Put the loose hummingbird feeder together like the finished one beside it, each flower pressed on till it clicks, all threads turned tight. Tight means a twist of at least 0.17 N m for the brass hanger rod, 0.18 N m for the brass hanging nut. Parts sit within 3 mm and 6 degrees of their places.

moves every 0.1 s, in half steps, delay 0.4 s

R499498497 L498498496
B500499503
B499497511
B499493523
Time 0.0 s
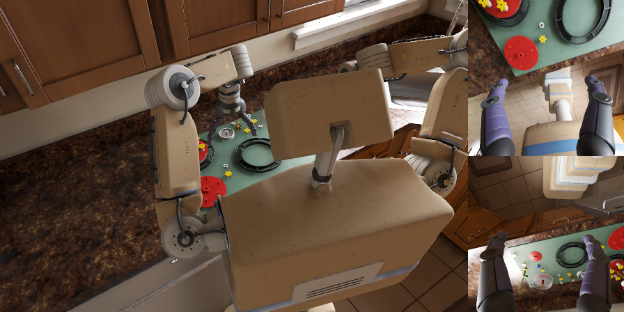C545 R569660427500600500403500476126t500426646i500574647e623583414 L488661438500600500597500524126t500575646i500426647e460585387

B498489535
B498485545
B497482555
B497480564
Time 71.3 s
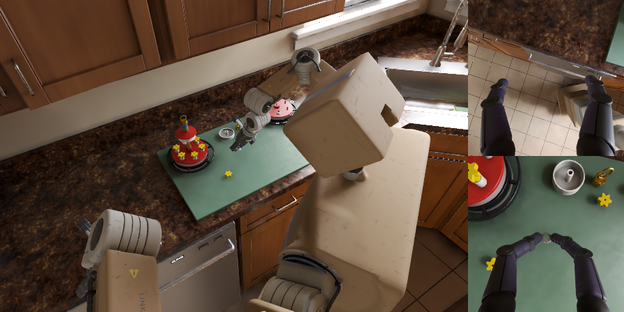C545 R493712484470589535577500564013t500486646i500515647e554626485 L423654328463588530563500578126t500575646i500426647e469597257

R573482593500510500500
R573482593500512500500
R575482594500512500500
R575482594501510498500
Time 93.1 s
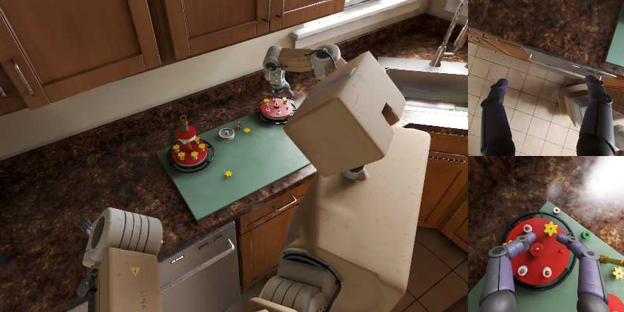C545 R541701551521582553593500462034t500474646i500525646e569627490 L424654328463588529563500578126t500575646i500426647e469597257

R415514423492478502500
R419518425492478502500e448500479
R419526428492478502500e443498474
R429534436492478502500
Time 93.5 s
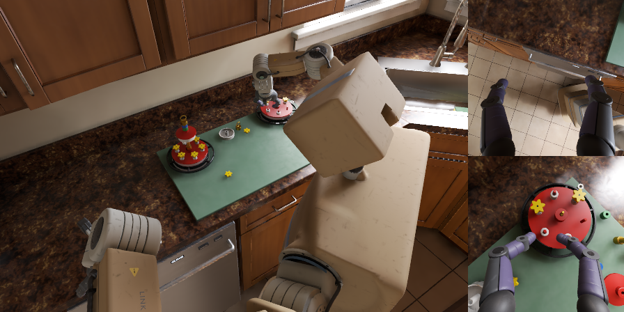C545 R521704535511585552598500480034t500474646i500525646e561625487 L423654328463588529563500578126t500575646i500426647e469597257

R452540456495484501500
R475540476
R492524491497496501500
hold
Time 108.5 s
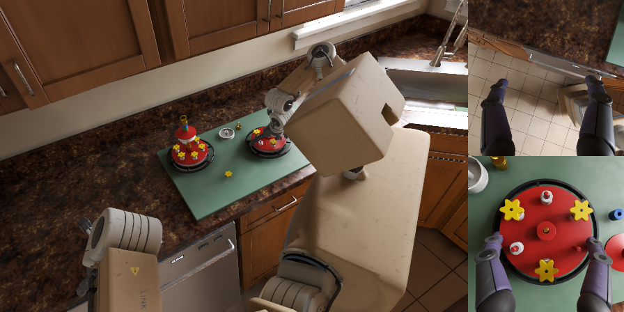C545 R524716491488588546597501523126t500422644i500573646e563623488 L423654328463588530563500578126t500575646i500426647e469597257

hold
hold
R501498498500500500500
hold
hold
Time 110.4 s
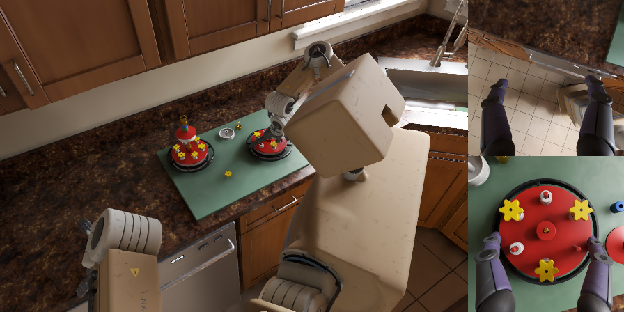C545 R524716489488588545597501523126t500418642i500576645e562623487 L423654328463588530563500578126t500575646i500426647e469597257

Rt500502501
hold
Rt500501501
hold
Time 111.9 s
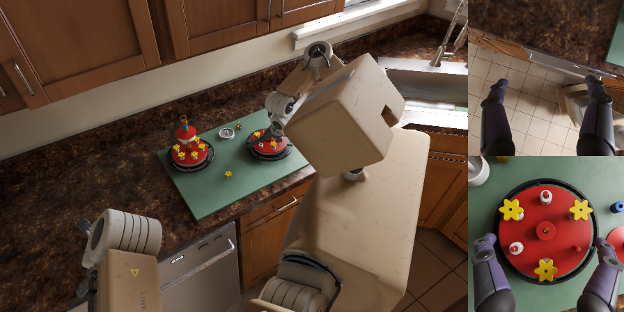C545 R525716489489588545597501524126t500412637i500588638e562623487 L423654328463588530563500578126t500575646i500426647e469597257

R502436497e511446488
R502428497e517442487
R501434498e515446486
R503452499e510460487
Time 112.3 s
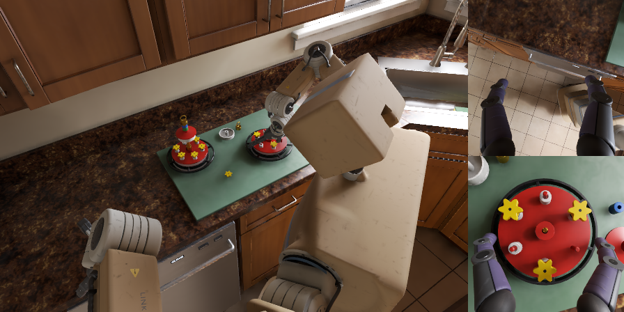C545 R525713490489588545597500524126t500412637i500588638e563619486 L423654328463588530563500578126t500575646i500426647e469597257

R502474501
hold
hold
R503498499
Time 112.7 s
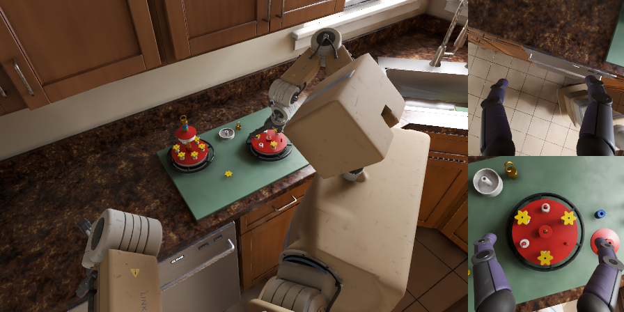C545 R525701489488588545597500524126t500412637i500588638e566608484 L423654328463588530563500578126t500575646i500426647e469597257

B500500499
B500496490
B500488473
B499480455
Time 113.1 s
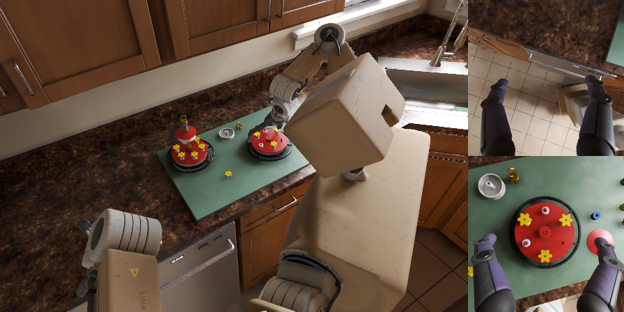C545 R525699489489588545597500524126t500412637i500588638e567607484 L423654328463588530563500578126t500575646i500426647e469597257

B498475441
B498473436
B499473438
B499478449
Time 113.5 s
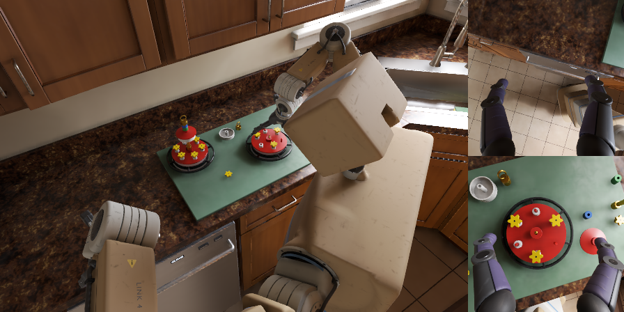C545 R532698492491588546598500519126t500412637i500588638e571607485 L423655336465588532567500575126t500575646i500426647e466597262

B499485465
B500494484
hold
hold
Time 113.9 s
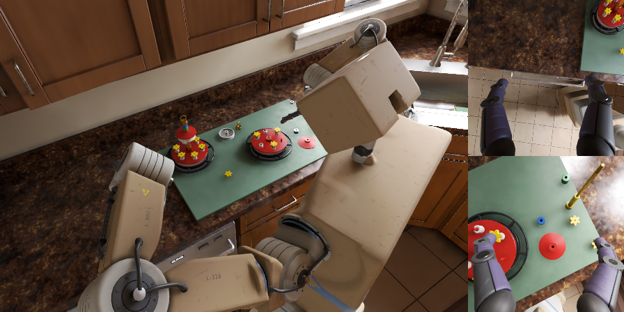C545 R566699505499588547600500501126t500412637i500588638e605607489 L430654372471588537579500561126t500575646i500426647e457597292

hold
hold
hold
hold
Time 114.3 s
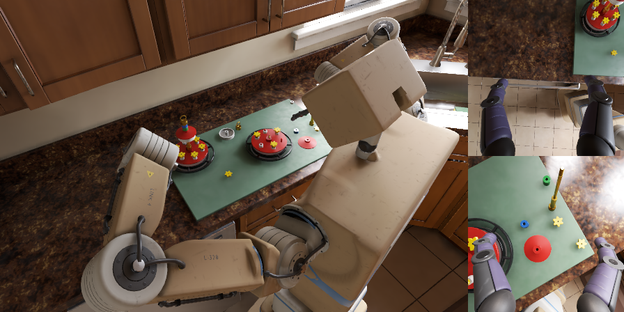C545 R570698505501588547600500498126t500412637i500588638e609607489 L430654375472588538581500559126t500575646i500426647e456597296

hold
hold
Rt500501501i500499501
Rt500504503i500496503
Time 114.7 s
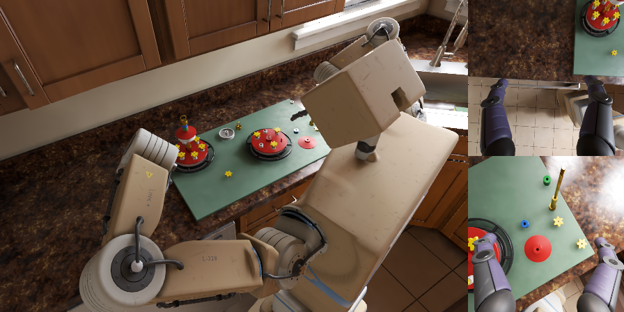C545 R570699505501588547600500498126t500412637i500588638e609607489 L431654376472588538581500559126t500575646i500426647e456597296

Rt500509506i500491506
Rt500512508i500488508
Rt500510506i500489507
Ri500493504
hold
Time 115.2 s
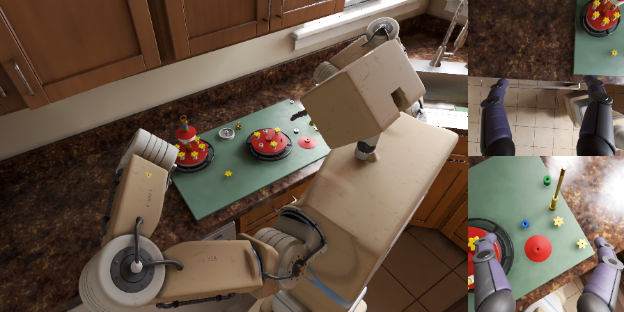C545 R570699505501588547600500498126t500413638i500587638e609607489 L430654376472588538581500559126t500575646i500426647e456597296

hold
R503496499t500501500i500498500
R501484503t500512500i500488500
R500470507500498500500i500488500
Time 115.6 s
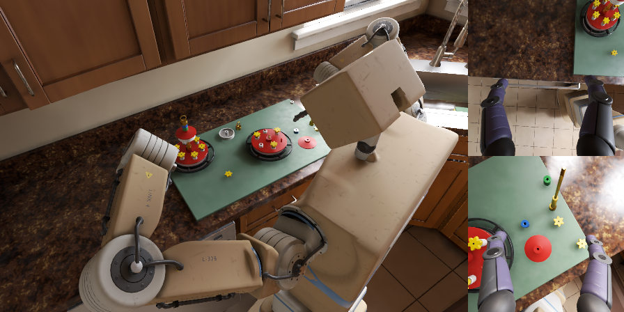C545 R570699505501588547600500498126t500425646i500575646e609607489 L430654376472588538581500559126t500575646i500426647e456597296

R501462510t500511500i500489500
R501462514500498500500t500507499i500489499e516476488
R497462526500494500500t500506500i500489500e518472485
R494462538500492500500t500505500i500488500
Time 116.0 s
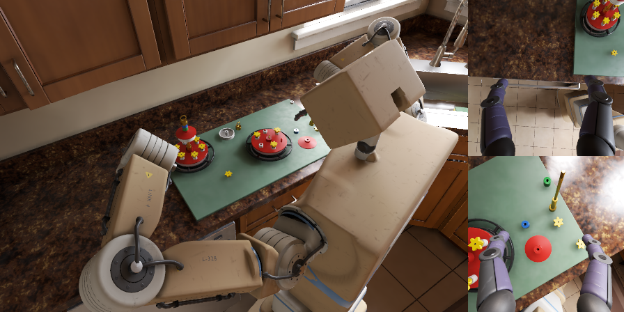C545 R570696506501588547600500499113t500435647i500565647e611606488 L430654376472588538581500559126t500575646i500426647e456597296

R493462547500492500500t500506500i500488500
R494462550500490500500t500507500i500488500
R494468554502490501500t500508500i500488500
R494476554502490501500t500508500i500488500
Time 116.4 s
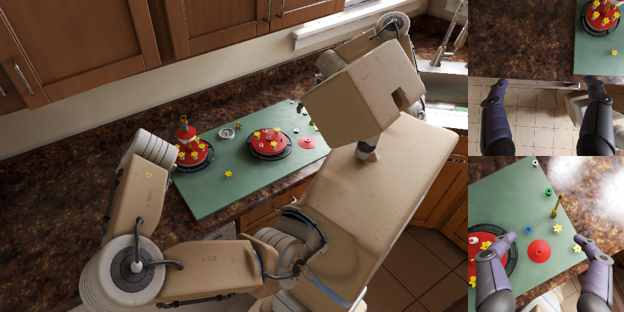C545 R569689511499588547600500502093t500443646i500552647e615602486 L430654376472588538581500559126t500575646i500426647e456597296

R493484556502490501500t500508500i500488500
R493486556500490500500t500508500i500488500
R492494558500490500500t500508500i500488500
R492504558502490501500t500511500i500489500e492526514
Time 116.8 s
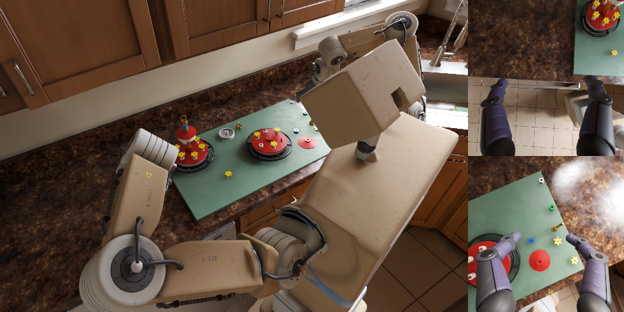C545 R567683522496589546600500509070t500452646i500539647e620603486 L430654376472588538581500559126t500575646i500426647e456597296

R493512556503490499500t500512500i500495500e492536518
R493514556502490501500t500512500i500496500e490536517
R491518555502490501500t500512500e487536515
R492524553502490501500t500506498i500489497e487540515
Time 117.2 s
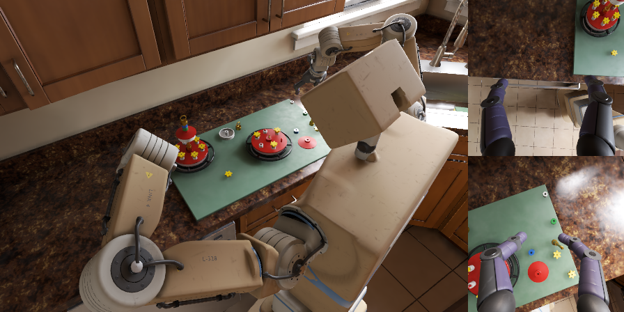C545 R565682533493589545599500515050t500460646i500527647e619604487 L430654376472588538581500559126t500575646i500426647e456597296

R494528550502490501500t500505500i500499500e484542516
R494530550502490501500t500507498i500490497e480538514
R493534544502490501500t500514495i500483493e480538511
R493540540502490501500t500500501i500504501
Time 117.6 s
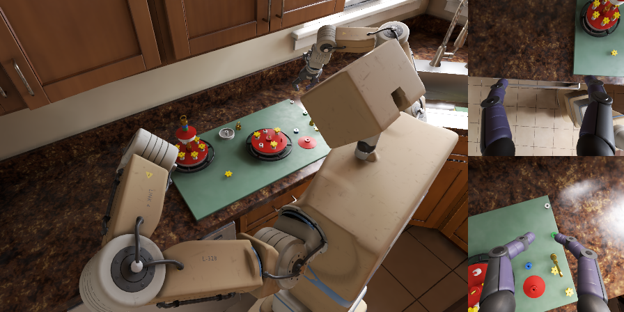C545 R563686546489589545597500523028t500476646i500520646e617613491 L430654376472588538581500559126t500575646i500426647e456597296

R495544536502490501500t500496502i500509503
R495542536502492501500
R495544536502492501500
R494544534502490501500t500499500
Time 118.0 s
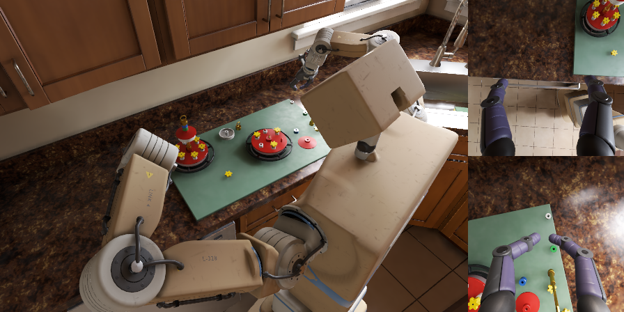C545 R562693555487589544596500529006t500486643i500508642e614619493 L430654376472588538581500559126t500575646i500426647e456597296

R494544534502490501500
R495542532502490501500
R499536522
R500530512500496500500
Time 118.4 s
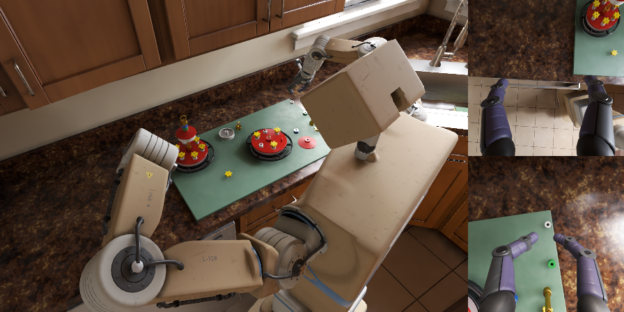C545 R560704564484588544594500535025t500479646i500521647e607627494 L430654376472588538581500559126t500575646i500426647e456597296

R499524506
R500522504502498501500
R502514501
hold
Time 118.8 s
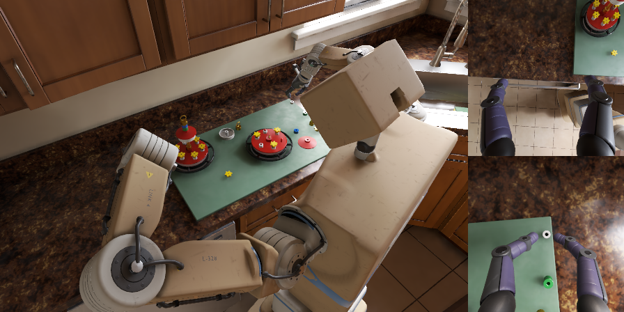C545 R559712569481588543592500540025t500479646i500521647e601633495 L430654376472588538581500559126t500575646i500426647e456597296

hold
hold
hold
hold
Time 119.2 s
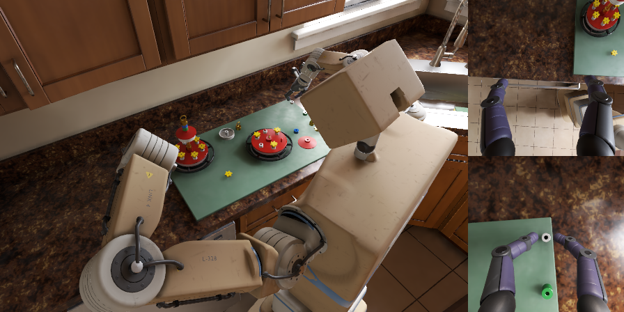C545 R559716570481588543591500541025t500479646i500521647e600636494 L430654376472588538581500559126t500575646i500426647e456597296

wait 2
R501508494
R503520495
R503524495498500499500
R502520497
R500512496500500500500
R502502497
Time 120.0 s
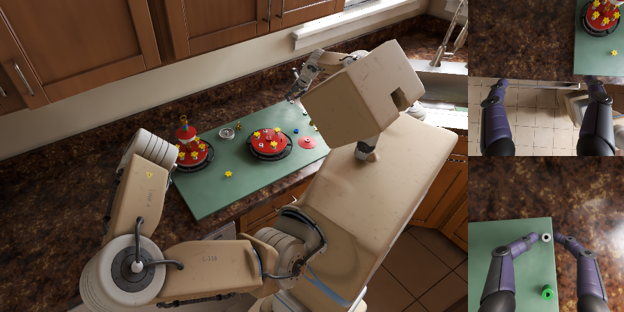C545 R559717570481588543591500541025t500479646i500521647e600636494 L430654376472588538581500559126t500575646i500426647e456597296

hold
hold
Rt500504501i500495500
Rt500504500
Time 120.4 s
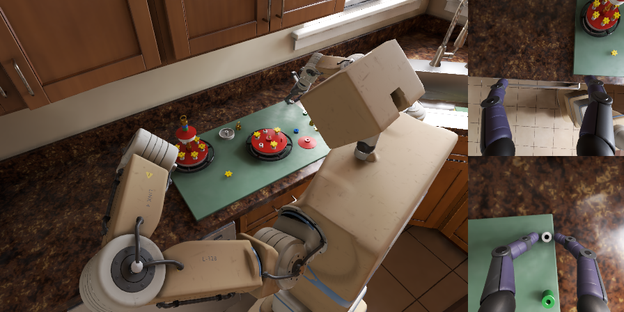C545 R559721570481588543591500541025t500479646i500521647e598639494 L430654376472588538581500559126t500575646i500426647e456597296

Rt500504500i500495500
Rt500506500i500495500
Ri500495500
Rt500506500i500494500
Rt500503499i500498499
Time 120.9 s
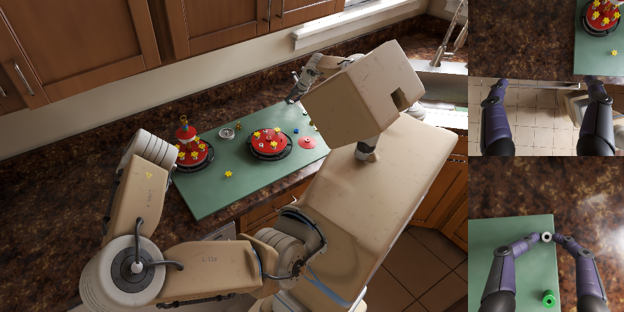C545 R559721570481588543591500541019t500481646i500517647e599639494 L430654376472588538581500559126t500575646i500426647e456597296

Rt500506497i500494497
Rt500509496i500489495
Rt500511495i500487494
Rt500511496i500488495
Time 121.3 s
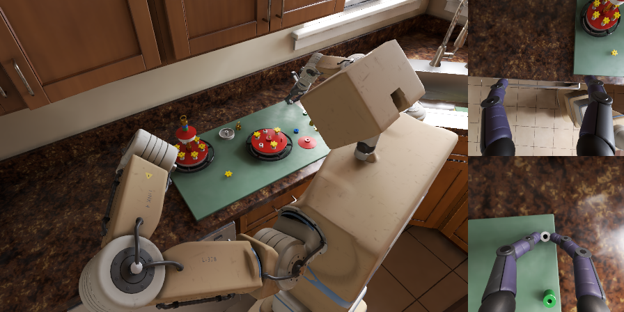C545 R558720570480588543591500541014t500483647i500514647e599639494 L430654376472588538581500559126t500575646i500426647e456597296

hold
hold
R501472487500496500500
R497446468500490500500
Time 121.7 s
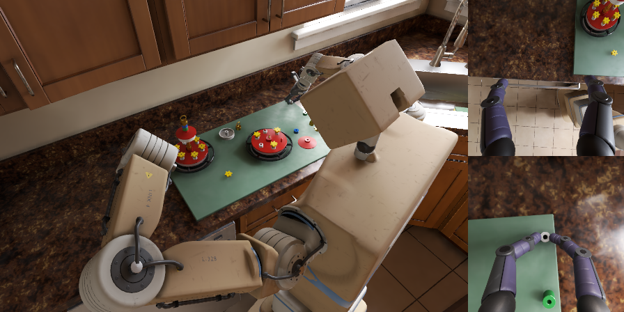C545 R559721570481588543591500541012t500484646i500512646e599639494 L430654376472588538581500559126t500575646i500426647e456597296

R487436435500480500500
R478444402500470500500t500508497i500489496
R469456382500464500500t500509497i500487495
R468466380500462500500
R467474377498462499500
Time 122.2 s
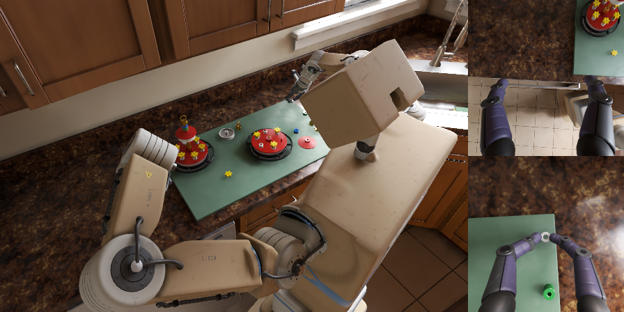C545 R558714566479588542589500545012t500485646i500513646e607632495 L430654376472588538581500559126t500575646i500426647e456597296

R467474374498460499500
R466474376498462499500
R466476379497462501500e512482495
R467476377497462501500
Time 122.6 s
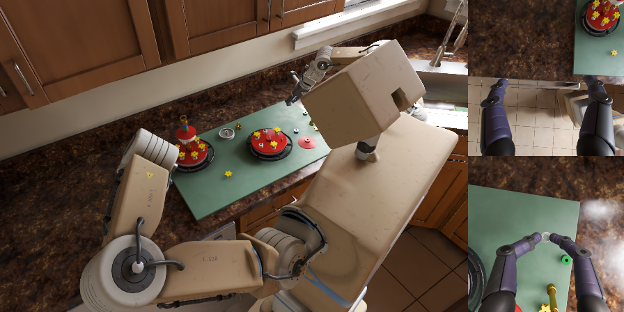C545 R552707543469588537576499565012t500485646i500513646e620626493 L430654376472588538581500559126t500575646i500426647e456597296

R467476377497462501500
R467484377498462499500
R469496385498464499500
R476510410498470499500
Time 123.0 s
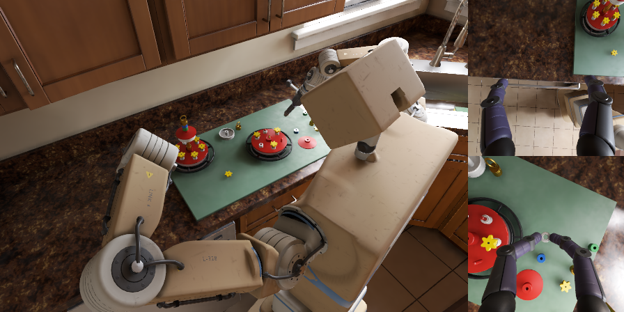C545 R546703522462588529559499581012t500485646i500513646e624624493 L430654376472588538581500559126t500575646i500426647e456597296

R484520440497480501500
R494514471t500508497i500489496
R500506488t500505498i500493498
Rt500504498i500494498
